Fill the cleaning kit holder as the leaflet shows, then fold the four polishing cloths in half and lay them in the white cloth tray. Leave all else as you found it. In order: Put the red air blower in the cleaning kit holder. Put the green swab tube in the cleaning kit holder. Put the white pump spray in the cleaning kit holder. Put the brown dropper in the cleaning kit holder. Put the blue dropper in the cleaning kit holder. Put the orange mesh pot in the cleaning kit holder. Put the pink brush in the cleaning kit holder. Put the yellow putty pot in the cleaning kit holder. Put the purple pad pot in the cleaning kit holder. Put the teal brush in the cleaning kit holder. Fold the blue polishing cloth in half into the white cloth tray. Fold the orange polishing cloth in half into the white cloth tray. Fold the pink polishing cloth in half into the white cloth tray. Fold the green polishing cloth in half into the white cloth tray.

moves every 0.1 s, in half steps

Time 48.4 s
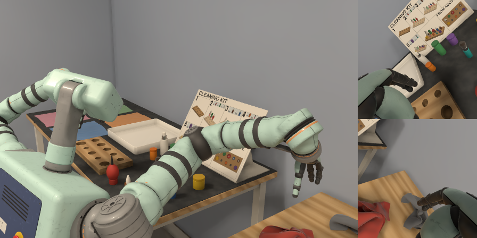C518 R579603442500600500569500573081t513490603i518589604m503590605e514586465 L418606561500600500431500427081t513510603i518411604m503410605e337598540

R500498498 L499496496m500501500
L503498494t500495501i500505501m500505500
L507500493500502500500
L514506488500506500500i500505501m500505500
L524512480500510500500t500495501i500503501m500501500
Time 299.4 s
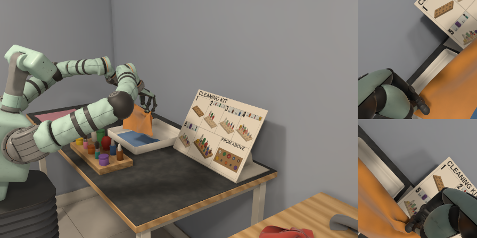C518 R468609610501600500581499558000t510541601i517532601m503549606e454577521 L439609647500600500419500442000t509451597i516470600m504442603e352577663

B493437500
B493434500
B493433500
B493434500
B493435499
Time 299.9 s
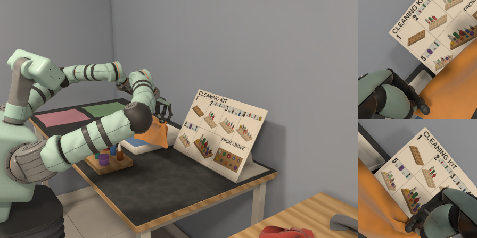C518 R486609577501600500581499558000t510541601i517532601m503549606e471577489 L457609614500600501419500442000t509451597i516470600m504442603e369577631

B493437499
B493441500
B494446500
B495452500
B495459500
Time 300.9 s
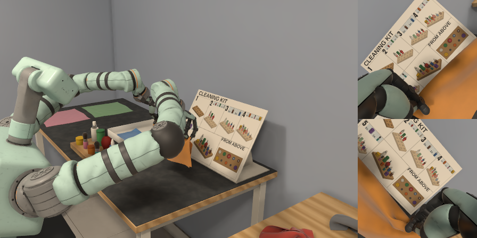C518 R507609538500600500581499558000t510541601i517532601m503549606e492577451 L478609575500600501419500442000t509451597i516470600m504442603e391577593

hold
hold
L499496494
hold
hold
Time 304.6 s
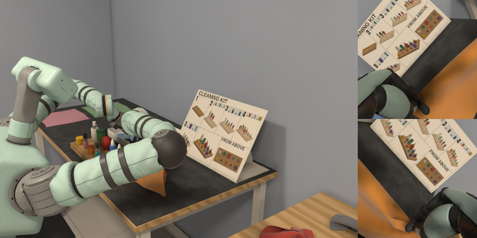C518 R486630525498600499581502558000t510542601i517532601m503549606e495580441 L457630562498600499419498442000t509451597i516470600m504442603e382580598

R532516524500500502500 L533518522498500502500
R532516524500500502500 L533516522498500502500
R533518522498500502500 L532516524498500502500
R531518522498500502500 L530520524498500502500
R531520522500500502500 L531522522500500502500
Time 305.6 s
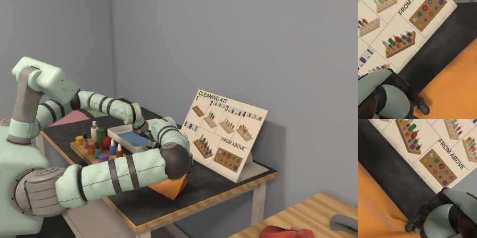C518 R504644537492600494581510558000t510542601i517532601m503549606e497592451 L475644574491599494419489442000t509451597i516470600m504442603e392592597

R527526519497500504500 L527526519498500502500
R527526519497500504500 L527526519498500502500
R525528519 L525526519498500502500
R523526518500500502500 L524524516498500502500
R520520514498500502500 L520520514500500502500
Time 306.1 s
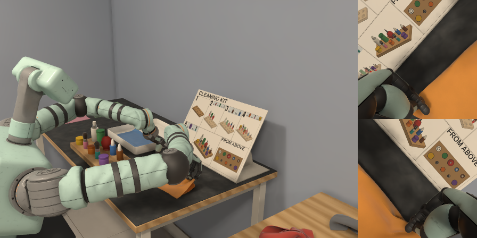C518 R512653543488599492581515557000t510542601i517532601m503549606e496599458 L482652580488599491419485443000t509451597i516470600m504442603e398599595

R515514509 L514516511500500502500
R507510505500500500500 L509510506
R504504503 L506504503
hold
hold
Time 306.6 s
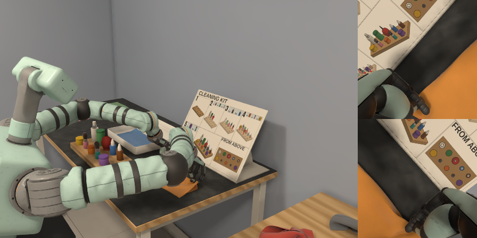C518 R515656545487599491580516557000t510542601i517532601m503549606e496601460 L485656582487599491420484443000t509451597i516470600m504442603e400601594

R498496500
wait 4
Rt506518489i498490493m501488494 Lt506489494i499508495m500504499
Rt504504497i500503500m500497497 Lt505504501i501495502m500501500
Rt503485503i501520504m500507499 Lt503523506i502477506m500499501
Rt503476504i502528505m500511500 Lt502528507i502474505m500497502
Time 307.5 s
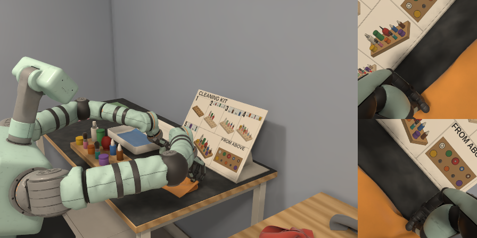C518 R515656545488599491580515557000t510541600i517536602m503551605e496601460 L485656582487599491420484443000t509455599i517465602m504442604e400601594

Rt504473505i502523503m500511500 Lt503529506
Rt503482503i500515502 Lt503517503i500485501m500498501
Rt500494501i499505500m500502500
hold
R498498498
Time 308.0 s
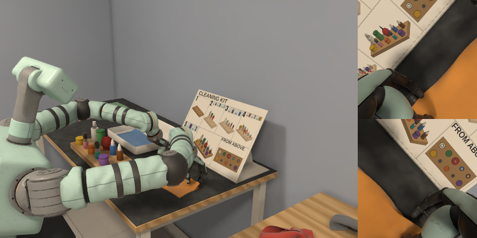C518 R515656545488599491580515557031t513517605i518560606m503561605e496601460 L485656582487599491420484443030t513482605i518440606m503439606e400601594

Rt500501500
hold
hold
R498490498 L498492500
R498482498 L498484500500500498500
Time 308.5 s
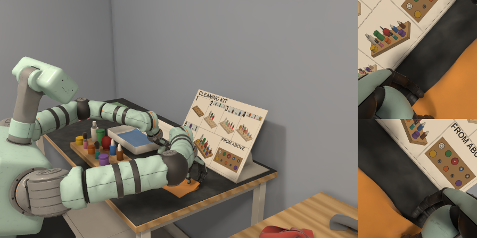C518 R515655545488599491580515557030t513518605i518560605m504561605e496601460 L485655582488599491420484443030t513482605i518440606m504439606e400601594

R496472497502500498500 L500472500503500496500
R495462495505500497500 L502460502
R491450492505500497500 L498448500503500496500
R488440488503500494500 L492442497505498495500
R483438481503500494500 L483438493505498495500
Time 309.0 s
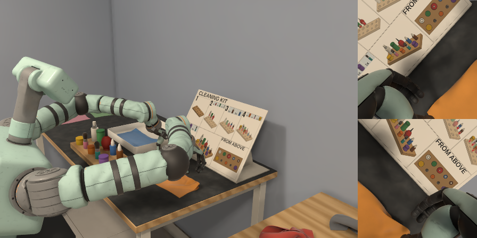C518 R513643543492599494581510558030t513518605i518560605m504561605e496595457 L485643582492599494419490442030t513482605i518440606m504439606e398596594

R478440476503500494500 L474440487503500494500
R474442473503500496500 L466440484503500494500
R473444471503500496500 L463442481503500496500
R471444471503500496500 L463446481503500496500
R471444471503500496500 L465446482505500497500
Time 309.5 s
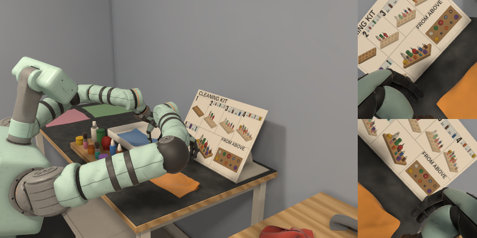C518 R506627536496600498581504558030t513518605i518560605m504561605e496586449 L476628578497600497419496441030t513482605i518440606m504439606e390587597

R473444471503500496500 L465446482503500496500
R474448473503500496500 L464448484503500496500
R476456477 L470456487
R481464480500500498500 L478464488502500498500
R488474488 L485474491
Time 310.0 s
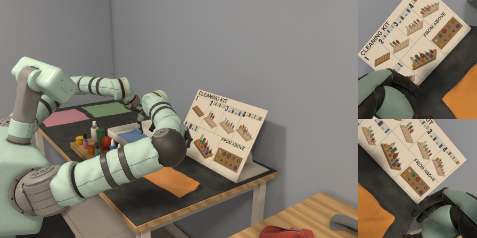C518 R500616530499600500581500558030t513518605i518560605m504561605e494579442 L469616574500600500419500441030t513482605i518440606m504439606e384579597

R493484493 L491484494
R497492495 L494492497
hold
R498496500500500498500
hold
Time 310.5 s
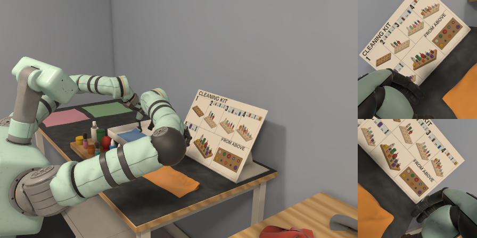C518 R500615529500600500581500558030t513518605i518560605m504561605e494578441 L468615574500600500419500441030t513482605i518440606m504439606e383578597

hold
L498502498t500496500i500504500m500503500
L499508494t500493500i500506500m500506500
R498498498 L498518489i500506500
L496528485t500494500i500506500m500506500
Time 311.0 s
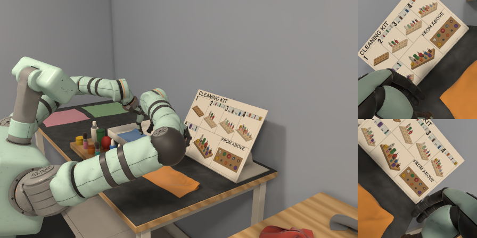C518 R500615529500600500581500558030t513518605i518560605m504561605e494578441 L468618573500600500419500441019t513476605i518445606m504445606e384579597

L497538481t500495500i500506500m500506500
L498546479t500495500i500506500m500506500
L498552477t500495500i500505500m500506500
L498554475t500495499i499504499m500502499
L498556475t501487496i499509497m500505498
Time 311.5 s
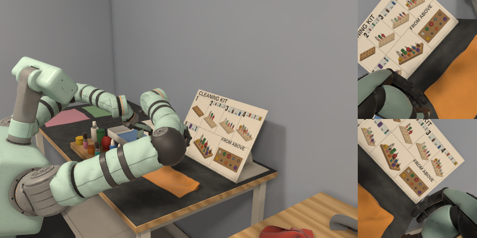C518 R500615529500600500581500558030t513518605i518560605m504561605e494578441 L468633567500600500419500441004t513469604i518453605m504452605e387584598

L498556475500502498500t500499500i500501500m500501500
L498556479
L499556484
L498556489
L497554493i500499500
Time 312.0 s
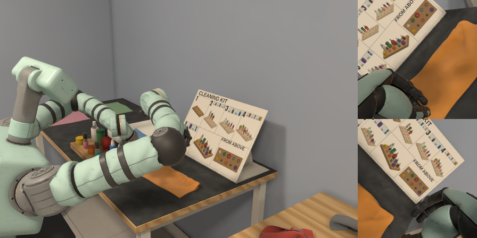C518 R500615529500600500581500558030t513518605i518560605m504561605e494578441 L468648563500600500418501442002t513468605i518454606m504453606e392593598

L498546498
L498534498
L498522500
L498512500
hold
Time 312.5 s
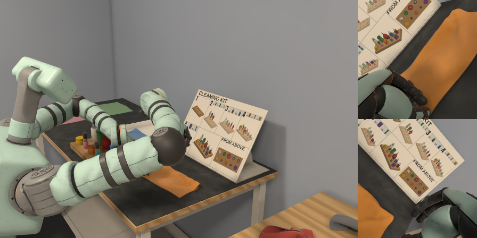C518 R500615529500600500581500558030t513518605i518560605m504561605e494578441 L468658562500600500418501442003t513469605i518453605m504453606e393598598

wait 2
L498498498
L498500500
L498500500
L498500498
L498500498
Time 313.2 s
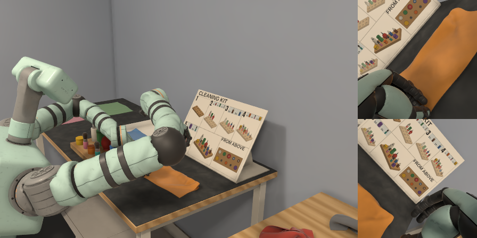C518 R500615529500600500581500558030t513518605i518560605m504561605e494578441 L468658562501600500418501442003t513469605i518453605m504453606e393599598

L498502500
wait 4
Lm500499500
Lt499500500
hold
hold
L496500497
L494500497t500499499
L493500495i499500500
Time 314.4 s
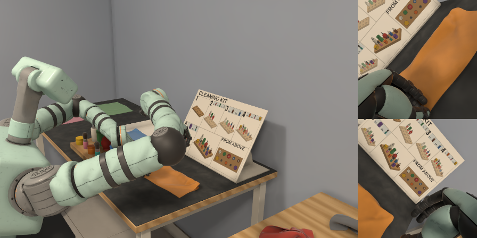C518 R500615529500600500581500558030t513518605i518560605m504561605e494578441 L468658562501600500418501442004t512469605i518452606m504452605e393599598

L489500492
L484502489t500501500
L480502486
L480500486i500504499
L480502484i500507498
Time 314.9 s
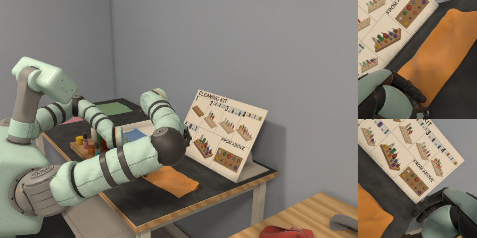C518 R500615529500600500581500558030t513518605i518560605m504561605e494578441 L464658560501600501419501442006t513469604i517448607m504452605e393598598

L480502484
L478500484i500508497
L478500484i500508497
L480500486i501506498
L480500486i501500501m500501500
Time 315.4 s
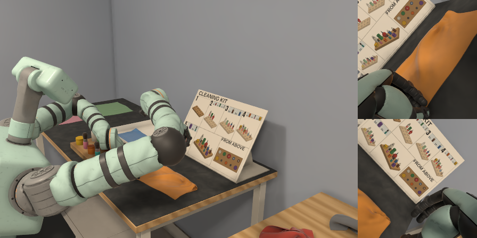C518 R500615529500600500581500558030t513518605i518560605m504561605e494578441 L460659556501600501418501442002t513469604i517456604m503451606e392598598

L480500484i500497502m500502500
L480500484
L478502484i500498500m500504499
L478502486
L478502486
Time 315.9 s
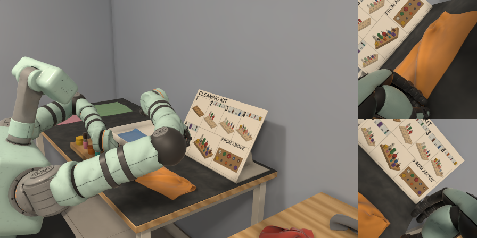C518 R500615529500600500581500558030t513518605i518560605m504561605e494578441 L455658553501600501418501442004t513469604i518454605m503451606e393597598

L482500487m500505498
L484500487
L486500489
L491498492
L495498495t500500501
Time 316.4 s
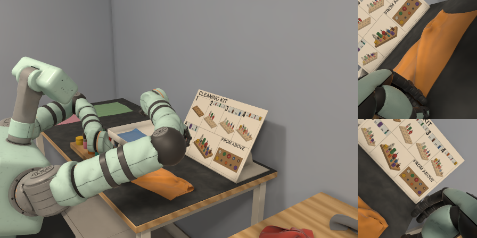C518 R500615529500600500581500558030t513518605i518560605m504561605e494578441 L451659550501600500418501442002t513468604i518453605m503455604e393596598

Lm500500501
Lm500498501
hold
L498500500t500502500
R496500499t500506500i500494500m500495500 Lm500499500
R496504497
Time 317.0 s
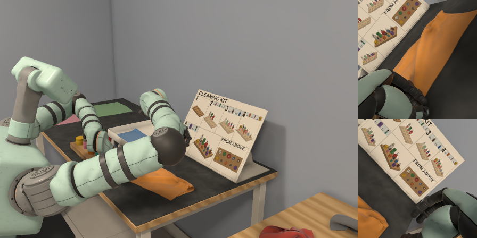C518 R500615529500600500581500558025t513520605i518558606m504558605e494578441 L451659550501600500418501442001t513467604i518453605m503454605e393596598

R494512497t500506500i500494500m500495500 Lt500503501
R493522495t500505500i500494500m500495500
R489534492t500505500i500494500m500495500 Lm500499501
R489544492t500505500i500494500m500495500
R487552492t500505500m500495500 Lt500503501
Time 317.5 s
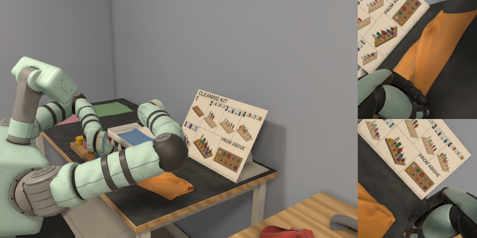C518 R498625528500600500581500558009t513528605i518549606m504551605e495581440 L451659550501600500418501442002t513467604i518453605m503453605e393596598

R485556491500500502500t500503499i500497499m500499500 Lm500499500
R484556489t501512496i500491497m500496498 Lt500504501
R484556489t500503499i500498499m500499499
R487558492t500508497i500495498m500497499e505522505
R489558494t500506498e505524507
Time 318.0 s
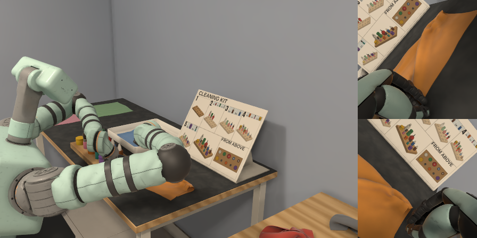C518 R495642525499600500581500558000t513536603i518544604m504547604e497587440 L451659550501600500418501442002t513468604i518453605m503453605e393596598

R491556494t501511496i499493497m500496499e507532505 Lt499504501
R495554495t501503499i499497499m500499500e507536507
R498548498t501498501i500501500m500502501
R498538500t500494502i500503501m500502501
R496528499m500501501
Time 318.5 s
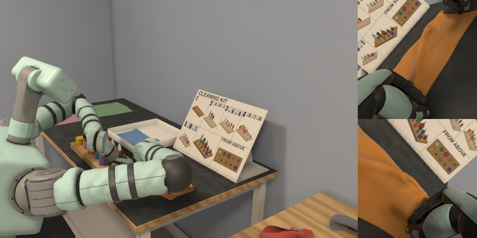C518 R494655525499600500581501558000t512535603i518545604m504547604e499595441 L451659550501600500418501442003t513468605i518453605m503453605e393596598

R498516500 Lt500505500
R498508500
hold
Lt499504501
Lt500498500i500502500m500501500
Lt501491497i499506498m500503499
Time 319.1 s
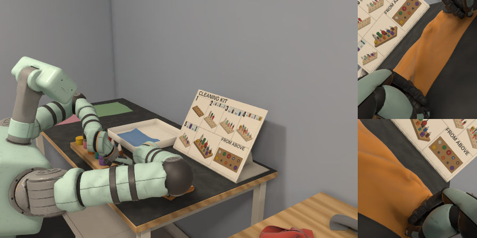C518 R494658525499600500581501558003t512532604i517547605m504547605e499597442 L451659550501600500418501442004t513470604i518453605m503453605e393596598

Lt502485494i499509496m500505498
R500500498 Lt500500501i500498501m500499501
R498502498
R498496500 Lm500497501
Lt500503501i500497501
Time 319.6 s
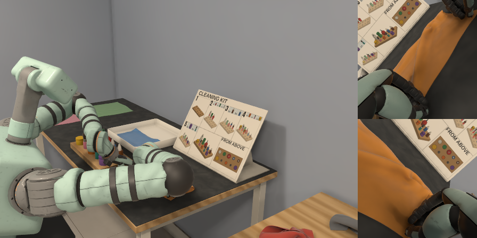C518 R494658525499600500581501558003t512532604i517547605m504547605e499597441 L451659550501600500418501442000t513466604i518455605m503454605e393596598

R498496500 Lt500503501
Lt500504501i500497500
hold
Lt500505501
R496498497 Li500499500
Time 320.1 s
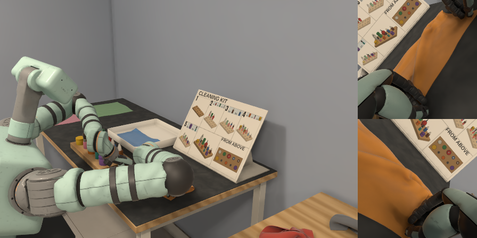C518 R494658525499600500581501558003t512532604i517547605m504547605e499597442 L451659550501600500418501442002t513467604i518452605m503453605e393596598

R495502495 Li500501500
R491504492 Lt500505501
R488502490
R484504487t501500500 Lt500505501
R480504484i500496499
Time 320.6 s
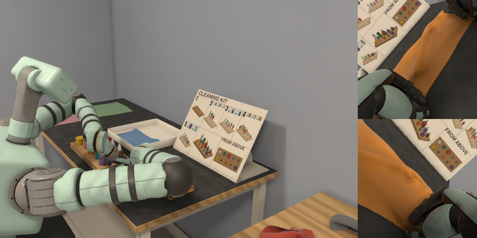C518 R491658523500600501581499558006t513532604i518553607m504547605e499597441 L451659550501600500419501442002t513468604i518453605m503453605e393596598

R478504484i500493498 Lt500505501
R480504484i500491498
R481504482i500490497
R479502482i500489497
R478502484i499490497
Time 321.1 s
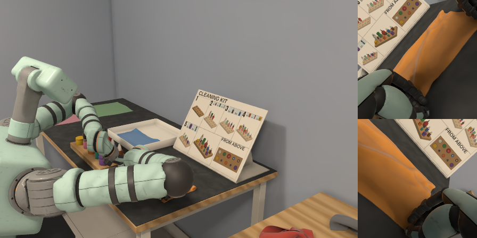C518 R487658519500600501581500558002t513532604i518545605m504547605e499597439 L451659550501600500419501442003t513468604i518453605m503453605e393596598

R480502484i499493498
R480500484i499499500
R480502484i500504501
R484502487i500505501 Lt500505502
R486502487m500497500
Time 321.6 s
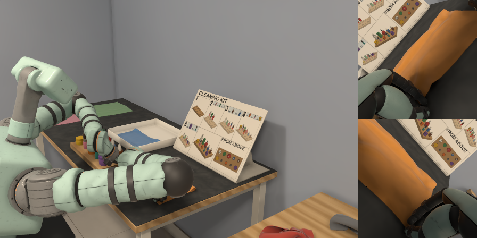C518 R483658516500600500581500558003t513532604i517546605m503549606e499596438 L451659550501600500418501442003t513468604i518453605m503453605e393596598

R490502490
R491502494m500496499
Rm500495499
hold
Rm500494498
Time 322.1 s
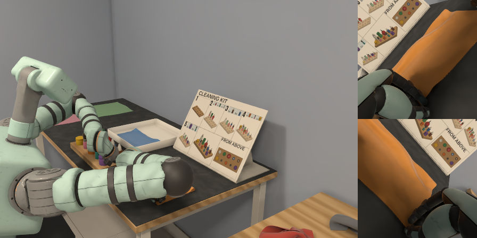C518 R482658515500600500581500558004t513532604i517547605m503549606e499596438 L451659550501600500418501442003t513468605i518453605m503453605e393596598

hold
Lt500505501
hold
Rm500501500
Rm500503501
hold
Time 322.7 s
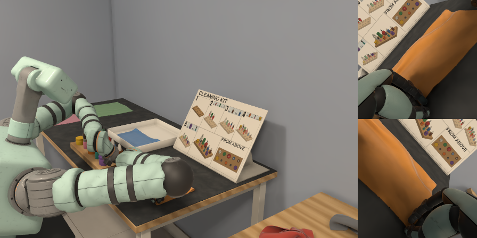C518 R482658515500600500581500558002t513532604i517548605m503545604e499596438 L451659550501600500419501442003t513468605i518453605m503453605e393596598

Rt500499500i501500500m500503501
R498500498t500493501i501507501m500508501 L496498497t500512500i500494500m500494500
R498498498t500487500i501514500m500513500 L496494497t500519499i500488500m500488500
R498492500t500487500i500518500m500517500 L498488500t500523498i500486500m500486500
R498484500i500517500m500515500 L500480500t500510499
